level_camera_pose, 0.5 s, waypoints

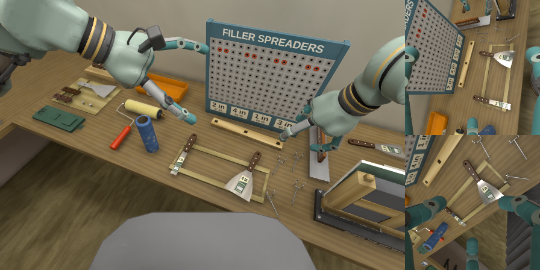R 243 385 308, -18 94 28, -23 23 -95, 77, tips 0 -47 146, 40 23 146, -40 23 147. L -41 251 324, 71 67 22, 20 10 -97, 142, tips 0 82 147, 71 -41 147, -71 -41 147. Base. Head 0 52. Camera 691, 0 78 62, 100 0 0
R561596327482594528477523405077t500500500i500500500m500500500 L490563331571567522520510403142t500500500i500500500m500500500 B500500500 E500500

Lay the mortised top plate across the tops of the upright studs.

R559596327483595527478523405077 L488563331571567522520510403142 B512512584
